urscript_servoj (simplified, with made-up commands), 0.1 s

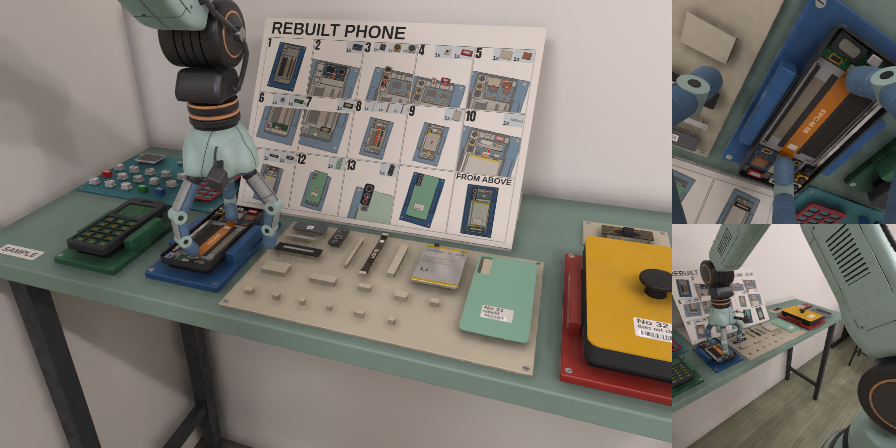R joints -7 24 98 -2 48 -86, 481 58 38, 1 -1 -100, -7 100 -1, 94, tips 0 -55 147, 48 27 146, -47 27 146. Torso joints 211. Camera -39 -345 397, 79 38 -48, 42 -91 -2
servoj([-0.1202, 0.4111, 1.7180, -0.0369, 0.8327, -1.4965])
rq_move(86)
set_thumb([0.000, -0.055, 0.147])
set_index([0.048, 0.027, 0.146])
set_middle([-0.047, 0.027, 0.146])
set_torso([0.211])

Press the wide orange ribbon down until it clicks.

servoj([-0.1271, 0.4393, 1.7220, -0.0614, 0.8050, -1.4718])
rq_move(84)
set_index([0.048, 0.027, 0.147])
set_middle([-0.048, 0.028, 0.147])
